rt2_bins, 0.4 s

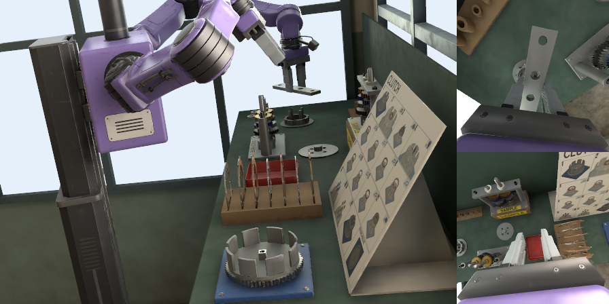R 403 -214 1125, 52 -14 -85, -26 -96 0, 34. L 560 231 947, 0 0 -100, -93 -36 0, 37. Base. Camera 85 -1526 1341, 13 94 -30, 98 -17 -13

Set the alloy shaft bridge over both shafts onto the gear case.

0 128 128 128 128 128 128 163 94 64 154 128 130 68 255 128 128 128
